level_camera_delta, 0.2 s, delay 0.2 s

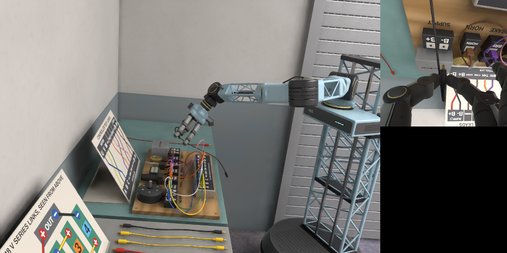R 2 634 1755, -63 77 -8, 9 -3 -100, 6, tips 0 -17 175, 30 95 176, 0 13 178, -30 94 176. Base. Camera 1612, 3 32 95, 100 -8 0

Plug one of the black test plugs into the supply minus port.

R478558497499500509494t500522490i500500500m500466481r500500500 B500500500
